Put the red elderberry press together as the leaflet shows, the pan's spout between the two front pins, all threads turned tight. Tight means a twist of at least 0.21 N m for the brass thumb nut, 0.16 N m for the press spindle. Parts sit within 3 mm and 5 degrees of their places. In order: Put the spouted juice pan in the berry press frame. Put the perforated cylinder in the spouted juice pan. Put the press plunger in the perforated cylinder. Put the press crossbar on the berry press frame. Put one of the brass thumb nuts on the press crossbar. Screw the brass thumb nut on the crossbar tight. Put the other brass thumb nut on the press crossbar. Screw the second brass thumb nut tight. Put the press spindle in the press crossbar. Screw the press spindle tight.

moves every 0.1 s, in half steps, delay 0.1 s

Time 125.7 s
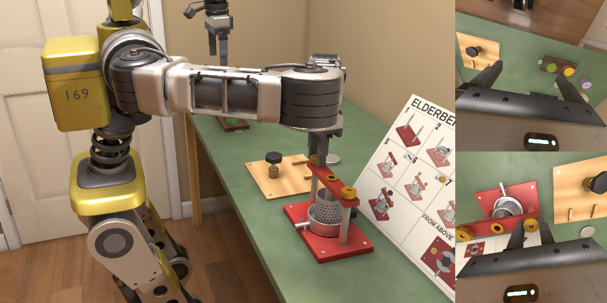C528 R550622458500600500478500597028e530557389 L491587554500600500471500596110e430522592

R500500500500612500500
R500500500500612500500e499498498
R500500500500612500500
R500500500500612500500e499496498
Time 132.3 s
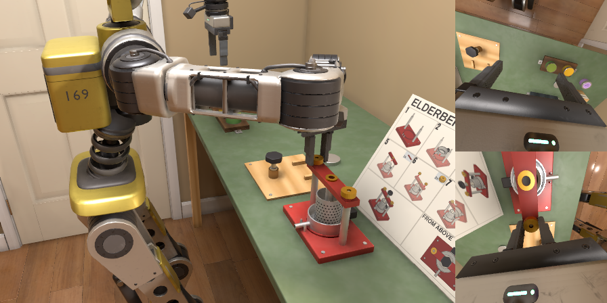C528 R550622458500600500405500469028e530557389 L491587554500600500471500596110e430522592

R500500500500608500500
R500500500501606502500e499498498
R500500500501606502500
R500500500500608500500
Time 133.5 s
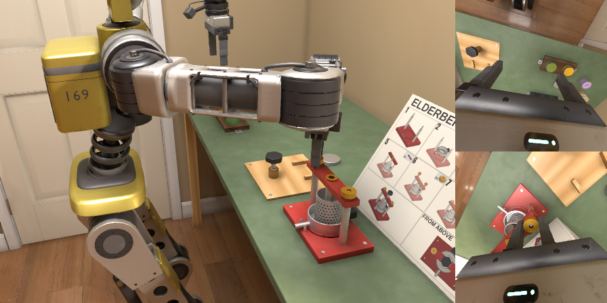C528 R550622458500600500538500592029e530557389 L491587554500600500471500596110e430522592

R500500500500574500500
R500500500500568500500
R500500500500560500500
R500500500500554500500e499494498
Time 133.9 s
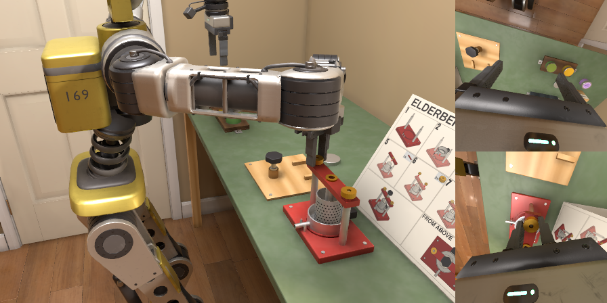C528 R550622459500600500583500556029e530557389 L491587554500600500471500596110e430522592

R500500500500544500500
R500500500500532500500
R500500500500518500500
hold
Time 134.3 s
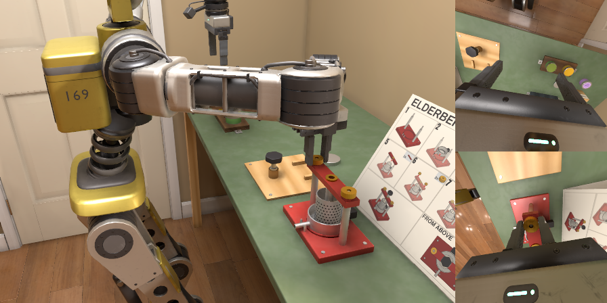C528 R550622459500600500595500532029e530556390 L491587554500600500471500596110e430522592

hold
R500500500500518500500
R500500500500536500500
R500500500500536500500
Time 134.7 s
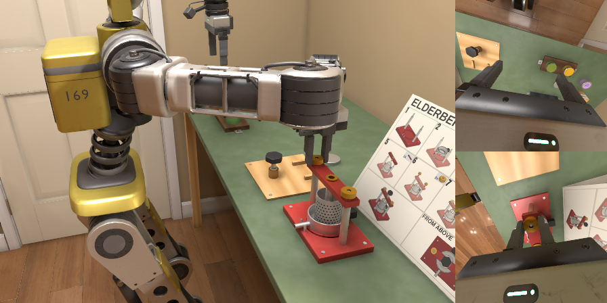C528 R550622459500600500598500522029e530556390 L491587554500600500471500596110e430522592

R500500500500528500500
R500500500500518500500
hold
hold
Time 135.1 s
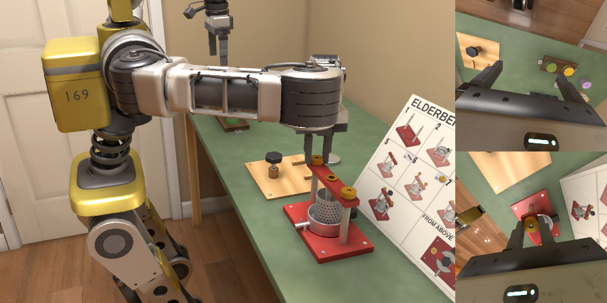C528 R550622459500600500600500506029e530557390 L491587554500600500471500596110e430522592

R499500498500502500517
hold
R500500500
hold
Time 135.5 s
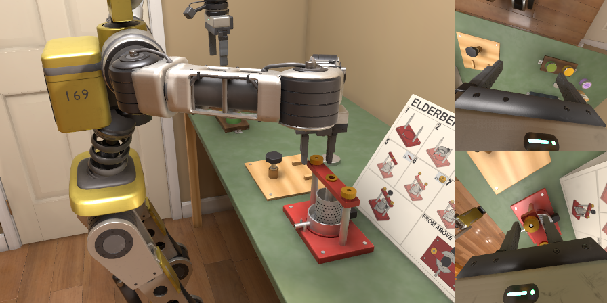C528 R550622458500600500600500505046e530557389 L491587554500600500471500596110e430522592

R501496502500498500500
R497482503500494500500
R495464509500488500504
R490462522500474500500
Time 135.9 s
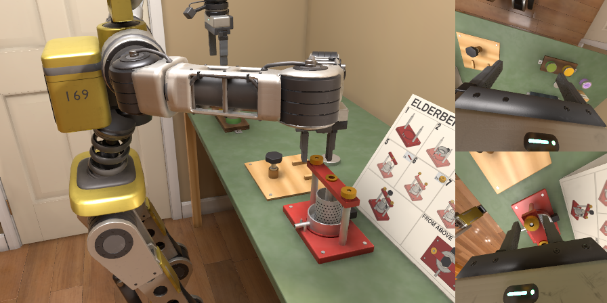C528 R549619459500600500600500508046e530556390 L491587554500600500471500596110e430522592

R483470537500460500503e511478530
R476490551500446500500
R470506558500436500504
R468520563500430500500
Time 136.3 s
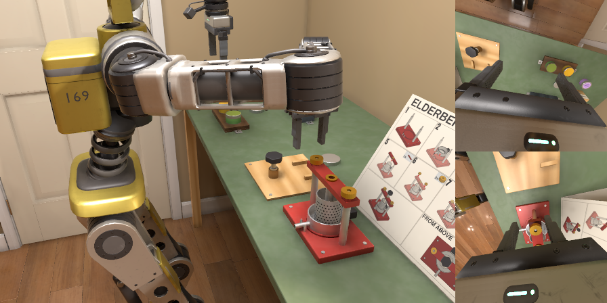C528 R545615468500600500592500539057e532553395 L491587554500600500471500596110e430523591

R469526565500430500505
R468530563500430500500
R470530563500430500504
R471532560500430500500e509512563
